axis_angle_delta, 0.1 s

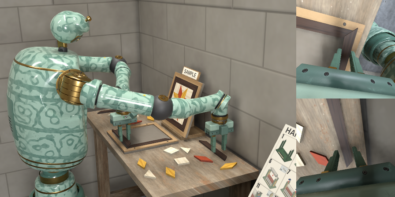R 649 -308 828, -1 0 -100, 100 -3 -1, 38. L 320 -51 842, 0 -1 -100, -100 -1 0, 24. Base. Camera -174 -1552 1512, 36 88 -30, 92 -39 -3

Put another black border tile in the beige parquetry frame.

right position: 0.1 0.0 -0.9; rotation: -0.71 0.28 -0.65 0.3
left position: 0.0 1.0 -0.2; rotation: 0.69 0.72 0.08 0.3; gripper: 0.0
base: 0.0 0.0 0.0
